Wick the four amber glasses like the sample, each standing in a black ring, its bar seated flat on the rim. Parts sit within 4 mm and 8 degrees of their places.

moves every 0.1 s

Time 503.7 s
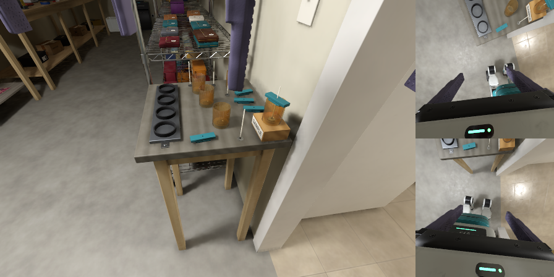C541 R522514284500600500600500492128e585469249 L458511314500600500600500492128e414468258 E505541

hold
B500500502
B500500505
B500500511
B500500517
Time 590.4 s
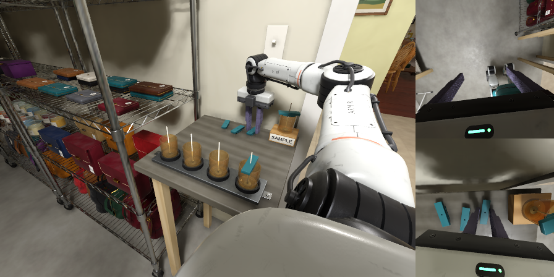C531 R546592421509599511576500435030e568525345 L405515223500600500548500588128e438472161 E439531

hold
R500500500500500500470
hold
hold
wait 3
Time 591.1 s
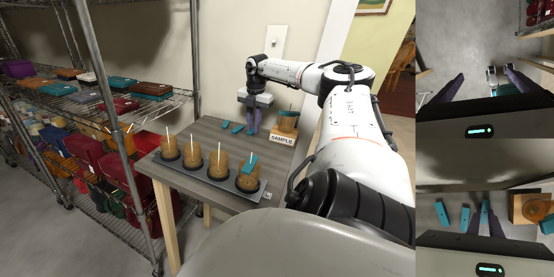C531 R545592421509599511576500435021e568525345 L405515223500600500548500588128e438472161 E439531

R499493498
R497484495
R492475487500499500500
R487471478500498500500
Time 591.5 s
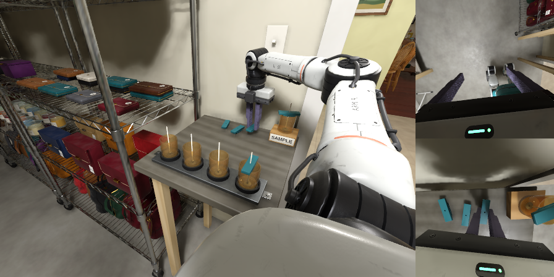C531 R544586419509599511577500436021e570521343 L405515223500600500548500588128e438472161 E439531

R483471470500497500500
R480474464499497500500
R478477462499496500500
R477479461499496500500
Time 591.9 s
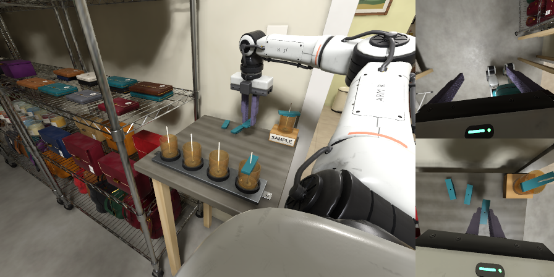C531 R535574404509599512580500440021e575511336 L405515223500600500548500588128e438472161 E439531

R476480460499496501500
R476479461499496501500
R476479461499496500500
R476479461499495500500
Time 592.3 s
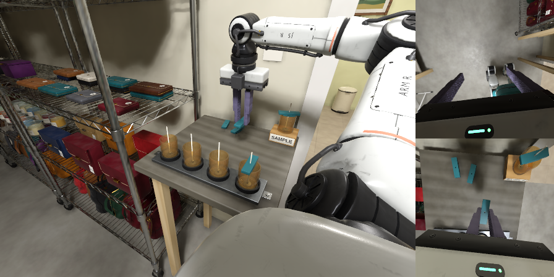C531 R525565386508599512583500445021e577505331 L405515223500600500548500588128e438472161 E439531

R476480461499495501500
R476481461499496501500
R477485461499497500500
R478491465499497500500
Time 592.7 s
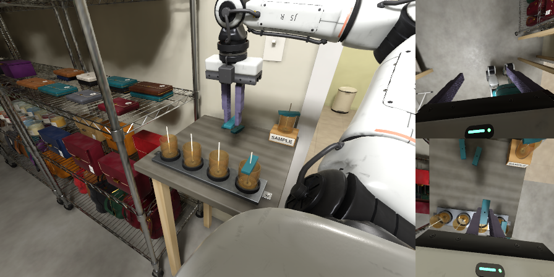C531 R515557369508599513587500450021e577500328 L405515223500600500548500588128e438472161 E439531

R485499476
R492505488
R496506495
R498504498
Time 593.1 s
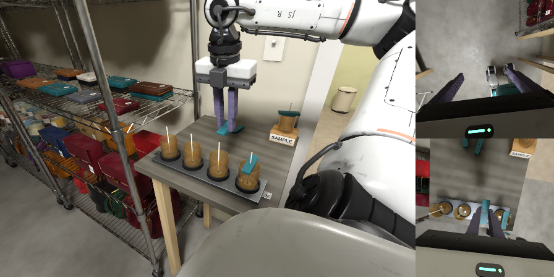C531 R511557362508599512587499451021e576499328 L405515223500600500548500588128e438472161 E439531

hold
hold
R500500500
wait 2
R495501492
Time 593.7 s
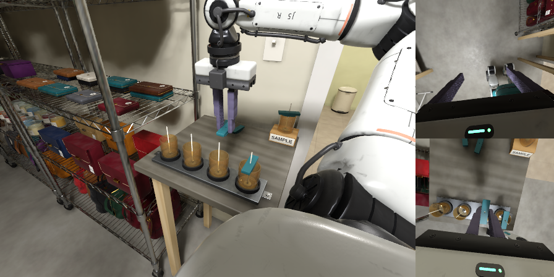C531 R511558361507599512587499451021e576499328 L405515223500600500548500588128e438472161 E439531

R490502484
R489505482
R490510484500500501500
R494515490
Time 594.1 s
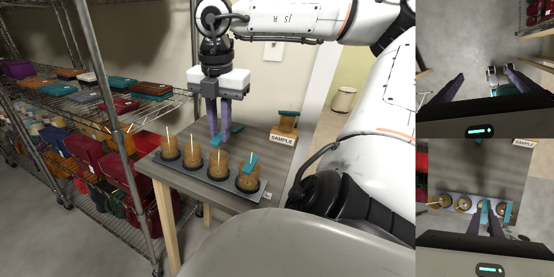C531 R506561354507599513587500451021e575498328 L405515223500600500548500588128e438472161 E439531

R498519497e501503502
R500520500
R500520500
R500518501
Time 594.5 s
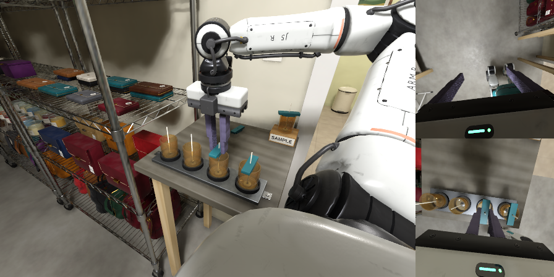C531 R506569354507599512587500451021e575500330 L405515223500600500548500588128e438472161 E439531

R500516500
R500509500
hold
R500501500
hold
R500501500500500500513
hold
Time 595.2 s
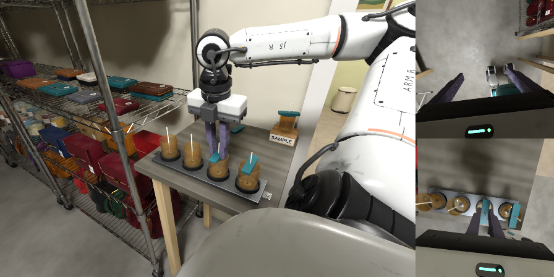C531 R506573354507599512587500451021e575502331 L405515223500600500548500588128e438472161 E439531

hold
hold
hold
hold
R500498500
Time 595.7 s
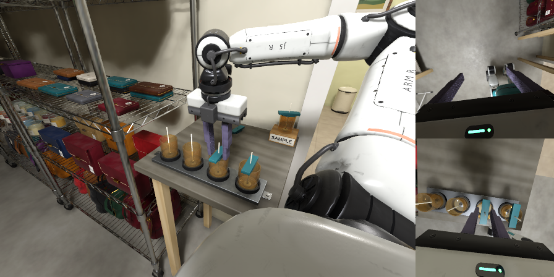C531 R506574354507599512587500451034e575502331 L405515223500600500548500588128e438472161 E439531

R500491501
R501482503
R504472510500501500500
R507466521500502500510
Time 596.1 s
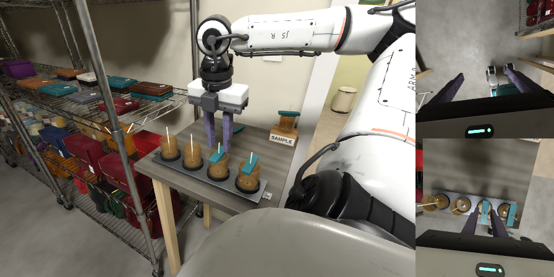C531 R507566356507599513587500451034e575500329 L405515223500600500548500588128e438472161 E439531

R511475534500503500500
R515490544500504499500
R517504549500505499500
R517512550500505500500
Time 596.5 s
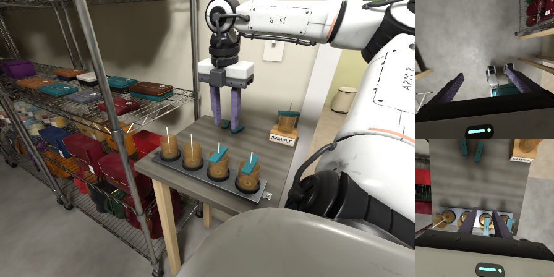C531 R513560374508599511584500446044e574501331 L405515223500600500548500588128e438472161 E439531

R516515550501505500500
R516516549501505499500
R517517549501504499500
R516517550501504500500
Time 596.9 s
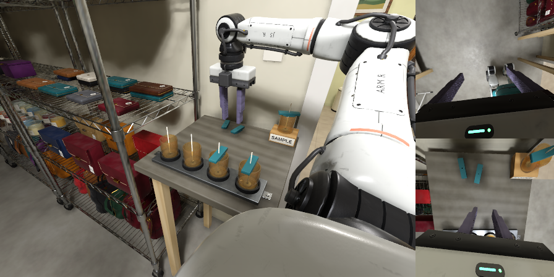C531 R520567395509599510580499440044e569507338 L405515223500600500548500588128e438472161 E439531

R516517550502505500500
R516518549502505499500
R515521546501504499500
R513524540501503500500
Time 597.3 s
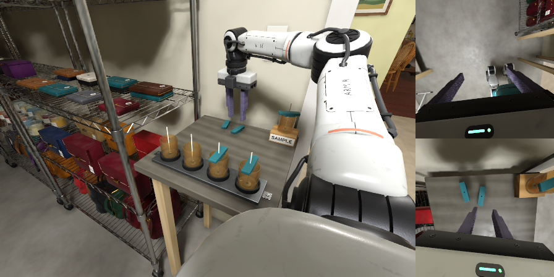C531 R527575416510599509575499434044e558511345 L405515223500600500548500588128e438472161 E439531

R508521528
R504516515
R501509506
R500505503
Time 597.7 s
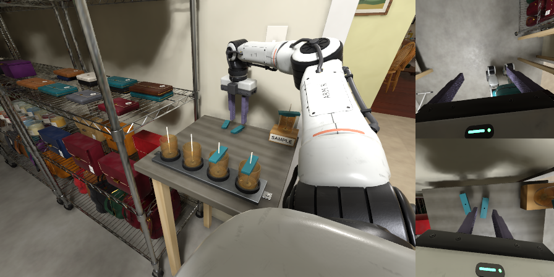C531 R529582424509599510575500433044e553515348 L405515223500600500548500588128e438472161 E439531

hold
hold
R500500500
hold
R500501500
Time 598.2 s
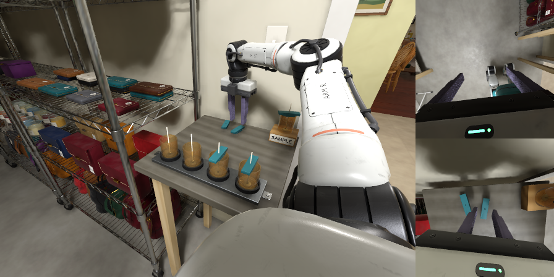C531 R529582424509599511575500433044e553515348 L405515223500600500548500588128e438472161 E439531

R500506500
R501512500500501500500
R502517500
R501518501500500500486
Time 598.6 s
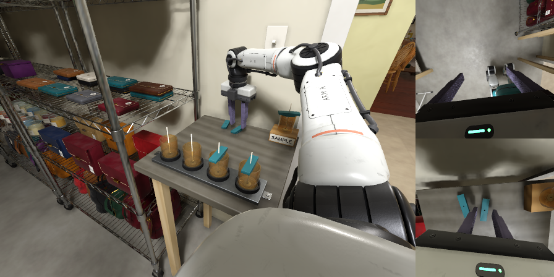C531 R530587424510599510574500433044e554517349 L405515223500600500548500588128e438472161 E439531

R501516501
R501512500
R500506500
hold
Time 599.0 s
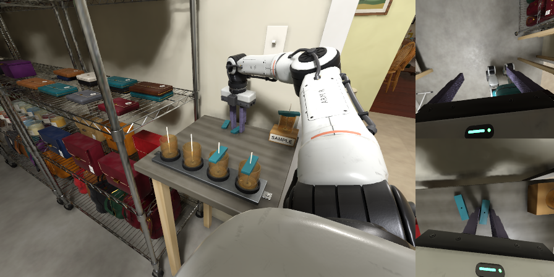C531 R530592424510599510574500433030e554519349 L405515223500600500548500588128e438472161 E439531

hold
R500500500500500500470
hold
hold
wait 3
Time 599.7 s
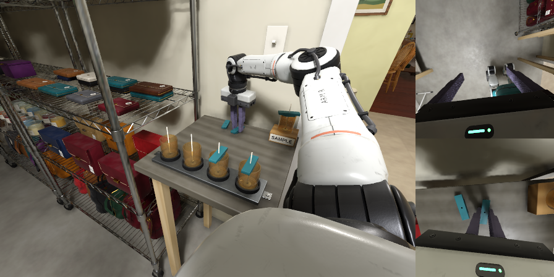C531 R530592425510599510574500433021e554519349 L405515223500600500548500588128e438472161 E439531

R499492498
R496483495
R489473486500499500500
R482468477499498500500
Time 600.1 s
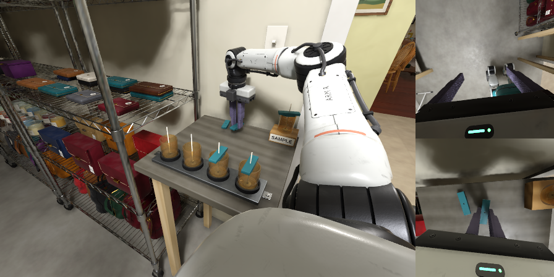C531 R528585421509599511575500433021e556516348 L405515223500600500548500588128e438472161 E439531

R476468469499496500500
R474471465500495500500
R472474463500495500500
R471476461499495500500
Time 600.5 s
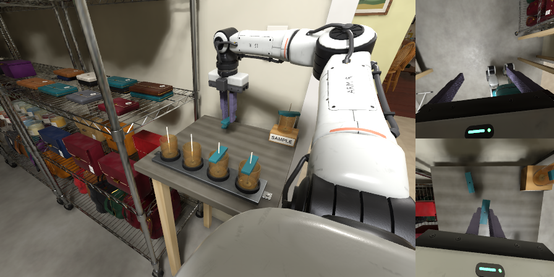C531 R516572407509599512579500439021e560508343 L405515223500600500548500588128e438472161 E439531

R470477461498494500500
R470476461498494501500
R470477461499494501500
R470478461499495501500
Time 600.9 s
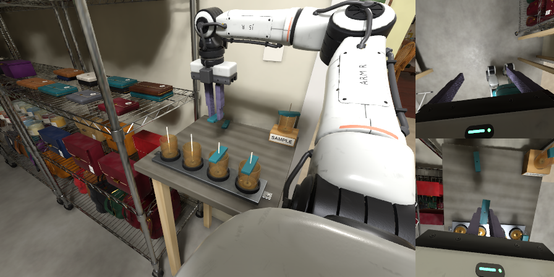C531 R503561389508599512584500446021e560501339 L405515223500600500548500588128e438472161 E439531

R470481462499495500500
R473487464499496500500
R481497475
R489504487499499501500
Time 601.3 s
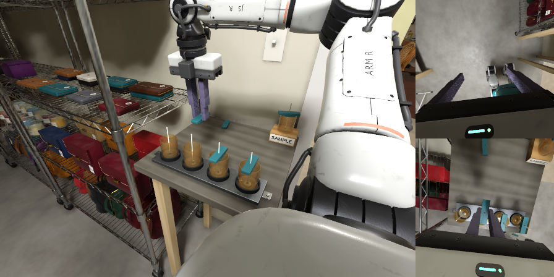C531 R493556375508599512587500451021e556494336 L405515223500600500548500588128e438472161 E439531

R495506494
hold
R499501499
hold
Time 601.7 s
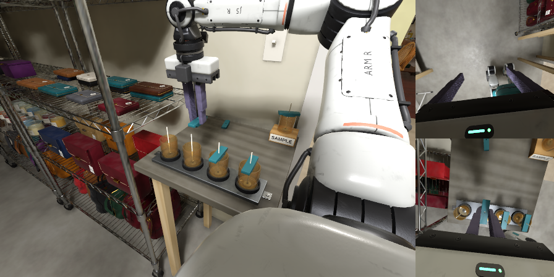C531 R491557373507599511587500451021e556494336 L405515223500600500548500588128e438472161 E439531

hold
hold
R495501492
R490502484
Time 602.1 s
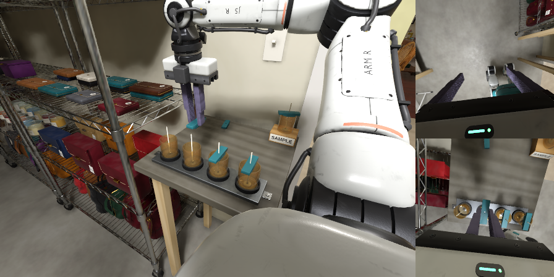C531 R490558370507599512587500451021e555494336 L405515223500600500548500588128e438472160 E439531

R489506481
R490511483
R494516490
R498519497
